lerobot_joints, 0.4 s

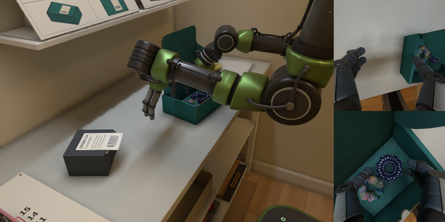R joints -31 5 93 -3 -57 148, 535 -13 837, 27 -29 -92, -58 -81 9, 78, tips 0 -48 146, 12 47 147, -12 47 147. L joints 15 2 99 54 -96 81, 525 215 873, 27 -19 -94, 3 -98 20, 105, tips 0 62 145, 12 -60 147, -12 -60 147. Torso joints 671. Base. Camera -5 747 1289, 59 -62 -51, -74 -67 -4
{"right_j1.pos": -31.4, "right_j2.pos": 4.7, "right_j3.pos": 92.6, "right_j4.pos": -3.2, "right_j5.pos": -56.8, "right_j6.pos": 148.5, "right_grip.pos": 62, "right_thumb_x.pos": 0.0, "right_thumb_y.pos": -48.0, "right_thumb_z.pos": 145.7, "right_index_x.pos": 11.5, "right_index_y.pos": 46.8, "right_index_z.pos": 146.9, "right_middle_x.pos": -11.5, "right_middle_y.pos": 46.7, "right_middle_z.pos": 146.9, "left_j1.pos": 15.4, "left_j2.pos": 2.2, "left_j3.pos": 99.3, "left_j4.pos": 54.0, "left_j5.pos": -96.1, "left_j6.pos": 80.9, "left_grip.pos": 83, "left_thumb_x.pos": 0.0, "left_thumb_y.pos": 62.0, "left_thumb_z.pos": 145.5, "left_index_x.pos": 11.5, "left_index_y.pos": -60.5, "left_index_z.pos": 147.0, "left_middle_x.pos": -11.5, "left_middle_y.pos": -60.3, "left_middle_z.pos": 147.0, "t1.pos": 671.5, "forward.pos": 0.0, "left.pos": 0.0, "turn_left.pos": 0.0}

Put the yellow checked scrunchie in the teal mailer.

{"right_j1.pos": -27.6, "right_j2.pos": 3.2, "right_j3.pos": 110.9, "right_j4.pos": 0.8, "right_j5.pos": -71.2, "right_j6.pos": 143.0, "right_grip.pos": 65, "right_thumb_x.pos": 0.0, "right_thumb_y.pos": -49.9, "right_thumb_z.pos": 145.7, "right_index_x.pos": 11.5, "right_index_y.pos": 48.8, "right_index_z.pos": 146.9, "right_middle_x.pos": -11.5, "right_middle_y.pos": 49.7, "right_middle_z.pos": 146.9, "left_j1.pos": 15.4, "left_j2.pos": 2.2, "left_j3.pos": 99.3, "left_j4.pos": 54.0, "left_j5.pos": -96.1, "left_j6.pos": 80.9, "left_grip.pos": 84, "left_thumb_x.pos": 0.0, "left_thumb_y.pos": 61.4, "left_thumb_z.pos": 145.4, "left_index_x.pos": 11.5, "left_index_y.pos": -60.8, "left_index_z.pos": 146.9, "left_middle_x.pos": -11.5, "left_middle_y.pos": -60.7, "left_middle_z.pos": 146.9, "t1.pos": 671.5, "forward.pos": 0.0, "left.pos": 0.0, "turn_left.pos": 0.0}
